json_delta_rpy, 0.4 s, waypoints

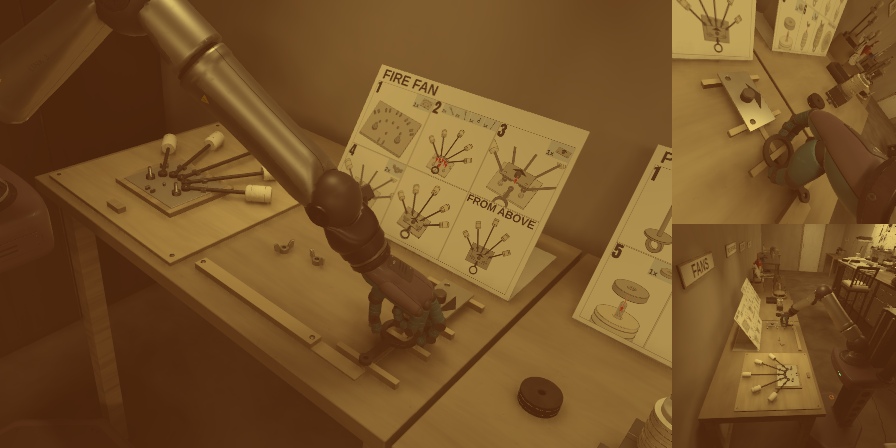R 406 -567 24, 0 0 -100, 48 -88 0, 51, tips 15 13 125, 24 79 125, 7 79 125, -10 40 64, -21 39 57. Base. Camera -189 -895 612, 67 52 -53, 65 -76 7

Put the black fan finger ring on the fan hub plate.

{"arm": {"position": {"x": -0.7, "y": 2.2, "z": 36.5}, "rotation": {"roll": 0.1, "pitch": 0.0, "yaw": 0.5}, "grip": 0.37, "thumb": {"thumb_x": 1.1, "thumb_y": 19.4, "thumb_z": -2.9}, "index": {"index_x": -1.0, "index_y": -11.5, "index_z": -1.5}, "middle": {"middle_x": -0.1, "middle_y": -13.0, "middle_z": -2.1}, "ring": {"ring_x": 0.1, "ring_y": 0.0, "ring_z": -4.2}, "little": {"little_x": 1.0, "little_y": 1.0, "little_z": -2.9}}, "base": {"forward": 0.0, "left": -0.1, "turn_left": 0.0}}
